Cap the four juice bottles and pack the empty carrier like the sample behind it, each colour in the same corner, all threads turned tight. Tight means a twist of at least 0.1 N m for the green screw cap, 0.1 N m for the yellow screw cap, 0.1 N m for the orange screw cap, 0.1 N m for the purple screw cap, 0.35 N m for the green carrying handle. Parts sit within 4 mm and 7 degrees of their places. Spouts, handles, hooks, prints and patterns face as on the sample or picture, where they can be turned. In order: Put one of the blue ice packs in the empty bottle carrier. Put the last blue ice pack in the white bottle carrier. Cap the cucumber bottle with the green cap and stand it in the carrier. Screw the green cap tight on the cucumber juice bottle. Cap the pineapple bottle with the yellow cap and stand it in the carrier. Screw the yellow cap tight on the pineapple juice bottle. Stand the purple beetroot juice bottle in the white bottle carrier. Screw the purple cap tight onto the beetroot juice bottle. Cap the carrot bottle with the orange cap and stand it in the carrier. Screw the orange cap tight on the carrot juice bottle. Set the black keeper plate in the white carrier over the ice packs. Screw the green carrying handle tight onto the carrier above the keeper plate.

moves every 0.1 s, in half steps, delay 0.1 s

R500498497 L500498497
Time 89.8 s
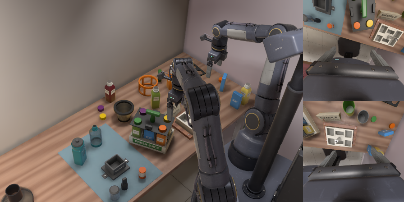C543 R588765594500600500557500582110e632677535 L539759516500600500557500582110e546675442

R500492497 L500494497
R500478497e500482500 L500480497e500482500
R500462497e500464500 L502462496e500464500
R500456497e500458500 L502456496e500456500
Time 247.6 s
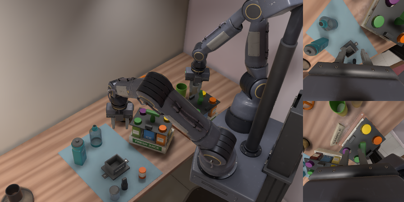C543 R564784576500600500600500497027e609662560 L478787517500600500600500500046e512683462

R494502502
hold
hold
R503506500500500500472
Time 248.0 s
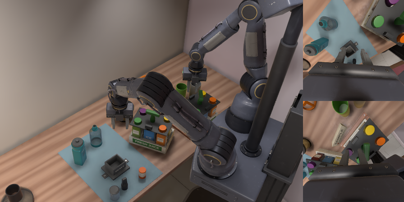C543 R563785577500600500600500497027e606662561 L479787517500600500600500500046e512682462

R503516500
R502522499
R502524499
R506518498
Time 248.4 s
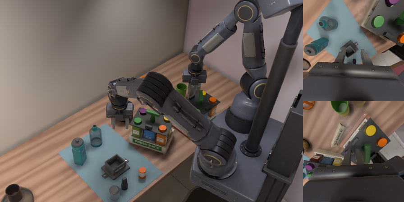C543 R562788577500600500600500497007e602663561 L478787517500600500600500500046e512682462

R513510497
R521504504
R529502513
R536500519
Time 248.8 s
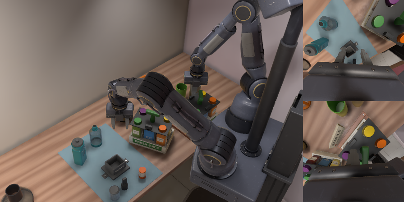C543 R565791578500600500600500497000e601664562 L478787517500600500600500500046e512682462

R543498521
R549498509
R557500494
R551498474
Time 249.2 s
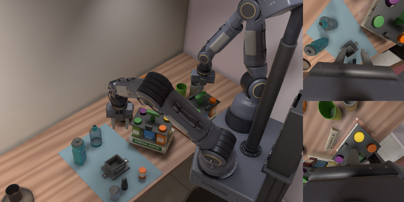C543 R575791580500600500600500497000e607663564 L478787517500600500600500500046e512682462

R537498457500502500500
R517500445
R494500443
R472498453
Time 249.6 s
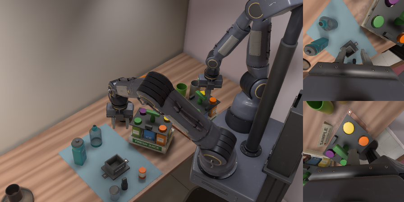C543 R581791571500600500600500496000e613661561 L479787517500600500600500500046e512682462

R457498466
R447498486500502500500
R444498507
R456500531
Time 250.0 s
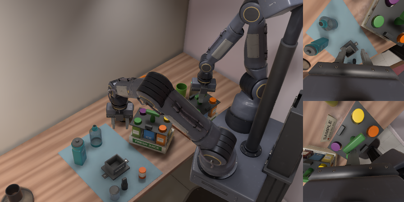C543 R571791566500600500600500495000e606662556 L478787517500600500600500500046e512683462

R470500548
R493498555
R516498554
R537498542501502502500
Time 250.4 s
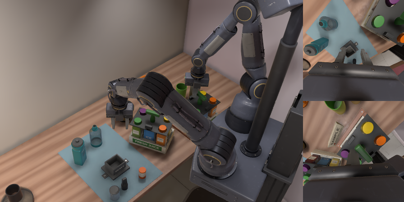C543 R566791576500600500600500495000e601664561 L478787517500600500600500500046e512682462

R550500526
R558500504
R557500484
R545498463
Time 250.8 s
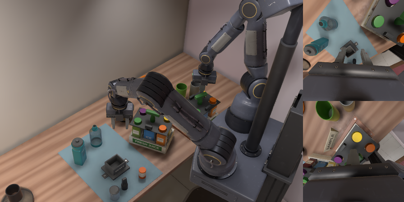C543 R576791580499600500600501494000e608663564 L478787517500600500600500500046e512682462

R528498449
R503498443500502500500
R483500444
R463500458
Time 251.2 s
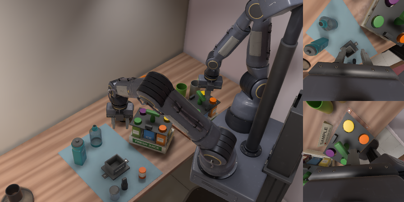C543 R580791569499600501600501494000e613661560 L479787517500600500600500500046e512682462

R450498476
R443498500500502500500
R448498522
R465498542
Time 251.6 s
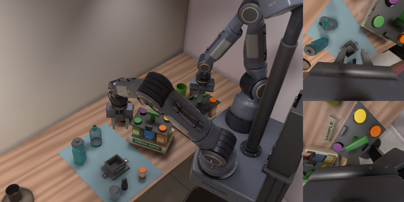C543 R569791567500600501600500493000e604662556 L478787517500600500600500500046e512683462

R483500552
R507500553
R528498550
R546498534
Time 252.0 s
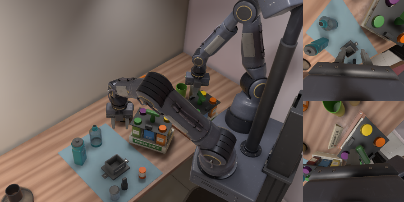C543 R567791578500600500600500493000e602664561 L478787517500600500600500500046e512682462

R555500514
R558500492
R550498472
R533498455
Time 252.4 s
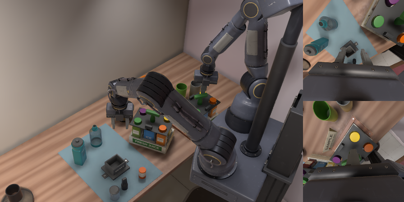C543 R578791579499600500600501493000e610662564 L478787517500600500600500500046e512682462

R517500445
R501500450
R488498460
R485498476
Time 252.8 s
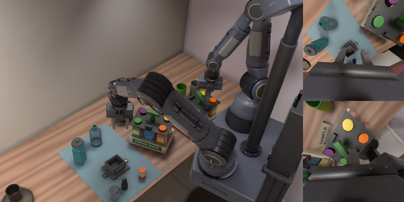C543 R580791569500600501600500493000e612661559 L478787517500600500600500500046e512682462

R489498486
R496488495
R503478503
R504470507
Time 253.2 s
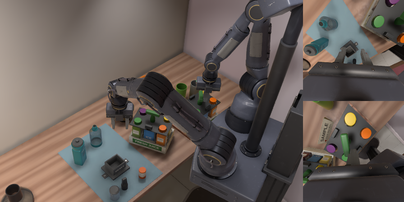C543 R578789567500600501600500493000e612661557 L478787517500600500600500500046e512683462

R496470511
R484478518
R476490525
R479498522
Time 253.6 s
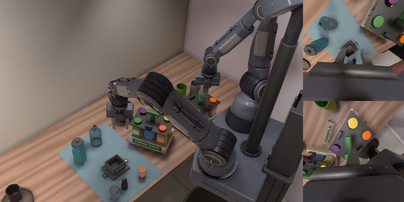C543 R576784570500600501600500493000e619660559 L479787517500600500600500500046e512683462

R487500516
R496500508
hold
hold
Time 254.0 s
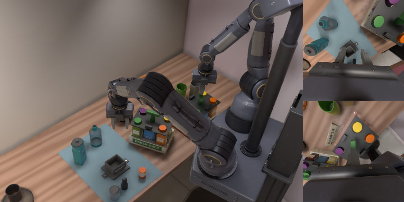C543 R573784573500600501600500493000e615661559 L478787517500600500600500500046e512682462

hold
R502498499500500500540
hold
hold
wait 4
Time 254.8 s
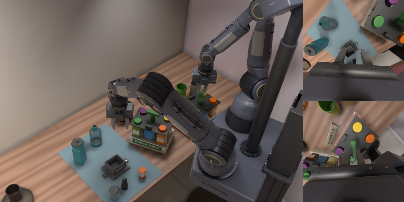C543 R573784573500600501600500493025e615661559 L478787517500600500600500500046e512682462

hold
R503502500
R503506500500496500500
R502514499
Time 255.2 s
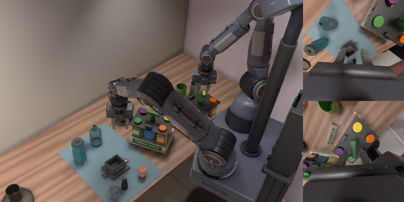C543 R573784573500600501600500493040e615661559 L478787517500600500600500500046e512682462

R502526499
R503530500
R502526499
R502518499
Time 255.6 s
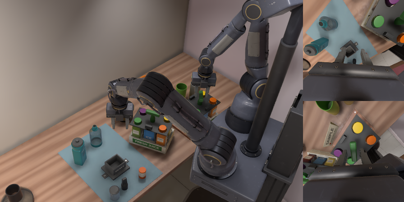C543 R573789573500600501600500494040e608662560 L478787517500600500600500500046e512682462

R502510499
hold
hold
hold
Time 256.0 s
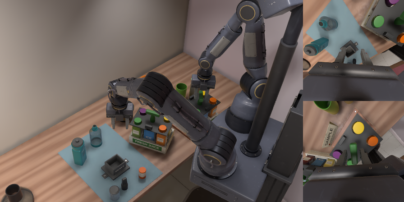C543 R573792573500600501600500494040e604663560 L478787517500600500600500500046e512682462

R503500500500498500460
hold
hold
R502498499
hold
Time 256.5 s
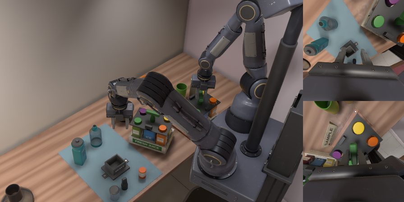C543 R574792573500600500600500495020e604663560 L478787517500600500600500500046e512682462

hold
R499498498500508500500
R500498500501522502500
R500498500501534502500
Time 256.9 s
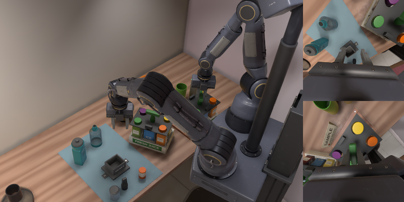C543 R574792573500600500600500493018e604663560 L479787517500600500600500500046e512682462

R499498498501542502500
R499498498501546502500
R499498498501546502500
R500498500501544502500
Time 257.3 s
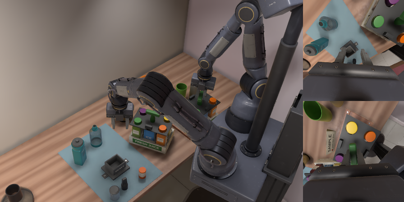C543 R574792573500600500593500464018e603663558 L478787517500600500600500500046e512683462

R500498500501542502500
R500498500501536502500
R498498501501532502500
R498498501501526502500
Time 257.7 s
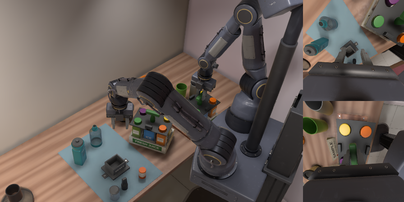C543 R574792573501600500579500438018e601663555 L478787517500600500600500500046e512683462

R498498501501522502500
R498498501501516502500
R498498501501510502500
R498498501501508502500
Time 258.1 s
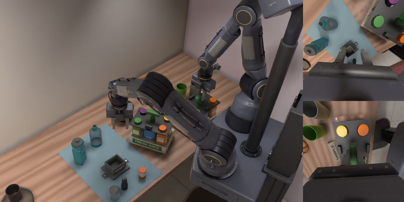C543 R574792573501600500570500429018e600663553 L478787517500600500600500500046e512683462

R498498501501508502500
R498498501501508502500
R498498501501508502500
hold
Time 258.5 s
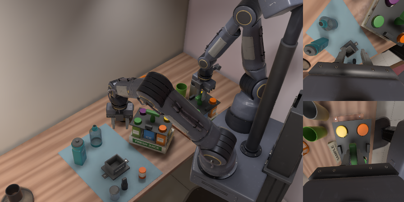C543 R574792573501600500569500427018e600663553 L478787517500600500600500500046e512683462

hold
R502498499500500500500
hold
hold
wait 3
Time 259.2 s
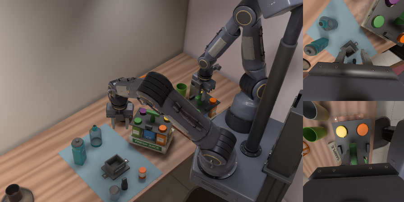C543 R574792573500600500568500427018e600663553 L478787517500600500600500500046e512683462

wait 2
R500498500500504500521
R498498501500506500500
R498496501
hold
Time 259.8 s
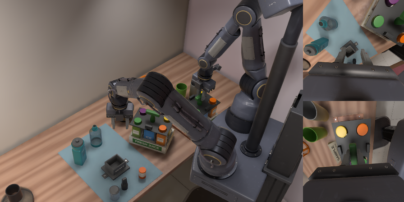C543 R574792573500600500567500426020e600663553 L479787517500600500600500500046e512682462

hold
R503496500
R503486500
R504474502
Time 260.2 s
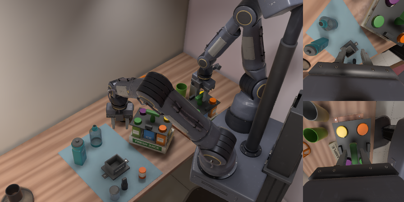C543 R573791573501600500566500425039e600662553 L478787517500600500600500500046e512682462

R509452511
R513432523
R520426530
R522434533
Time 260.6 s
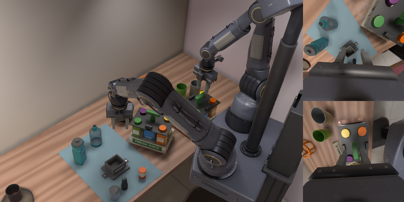C543 R575780577500600500566500425039e614659551 L478787517500600500600500500046e512682462

R518452529500500500500
R514474517
R509488508
R504494502
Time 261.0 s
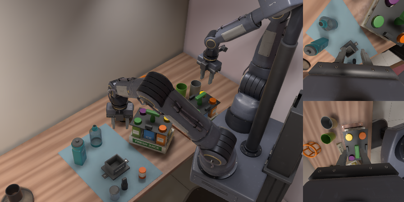C543 R578771582500600499566500425039e631660557 L478787517500600500600500500046e512683462

hold
hold
hold
hold
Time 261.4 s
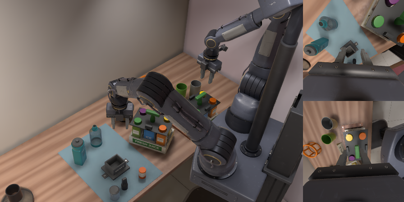C543 R579771582500600500566500425039e632660558 L478787517500600500600500500046e512683462

hold
hold
hold
hold
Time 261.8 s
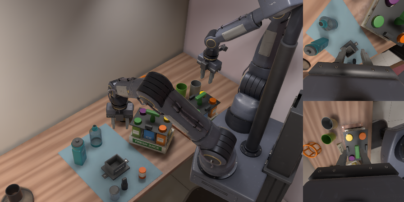C543 R579771582500600500566500425039e632660558 L478787517500600500600500500046e512683462

done
